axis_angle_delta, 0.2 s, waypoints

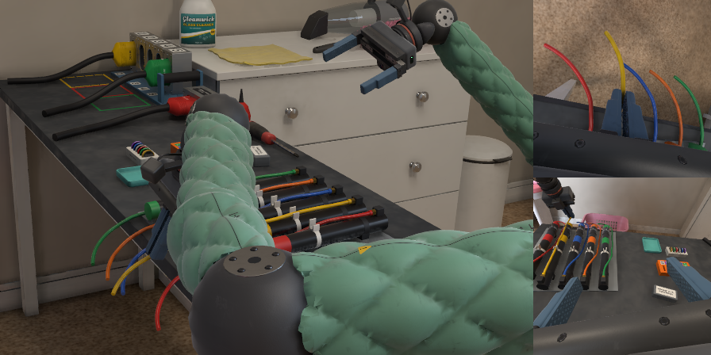R 536 -607 216, 78 48 -39, 61 -73 32, 110. L 801 -153 40, 41 4 -91, 60 -76 24, 4. Camera 560 906 553, 7 -93 -35, -100 -9 3

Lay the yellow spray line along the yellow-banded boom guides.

right position: 0.0 0.0 0.0; rotation: -0.67 -0.74 0.08 0.1
left position: 0.1 0.0 -0.1; rotation: 0.28 -0.87 0.40 0.1; gripper: 3.0
